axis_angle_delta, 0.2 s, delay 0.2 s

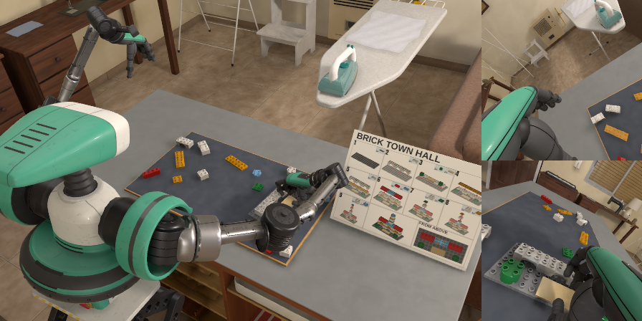R 561 -287 37, -15 30 -94, 25 93 26, 22, tips 16 21 106, 17 72 107, 6 43 74, -10 40 64, -21 39 59. L 557 215 446, 0 0 -100, -100 0 0, 96, tips 15 12 123, 21 -106 124, 4 -106 125, -13 -107 122, -28 -104 102. Base. Camera -446 -755 1148, 65 41 -64, 47 -88 -8

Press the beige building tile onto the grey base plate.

right position: -0.1 -0.1 0.3; rotation: -0.21 -0.05 -0.98 27.3; gripper: 1.4; thumb: 0.1 0.5 0.0; index: 0.1 -0.6 0.0; middle: 0.0 0.0 0.1; ring: 0.0 0.0 0.1; little: 0.0 0.0 0.0
left position: -0.1 0.0 0.0; rotation: 0.74 -0.67 0.10 0.1
base: 0.0 0.0 0.0
